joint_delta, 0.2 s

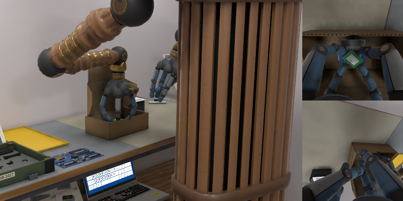R joints 65 40 -78 123 55 -102 -29, 595 -195 965, 17 30 -94, 29 89 34, 0, tips 0 27 160, 32 6 190, -1 36 190, -32 3 190. L joints 22 62 -90 89 62 -90 38, 661 -12 862, 0 0 -100, -88 48 0, 60, tips 0 40 179, 40 0 178, 0 -40 179, -39 0 178. Torso joints 400. Base. Camera -1118 915 1412, 83 -51 -23, -52 -85 1

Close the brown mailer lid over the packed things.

Rt500501499i500500500m500498499r500500500 L502500500501500500499501t500500500i500500500m500500500r499500501
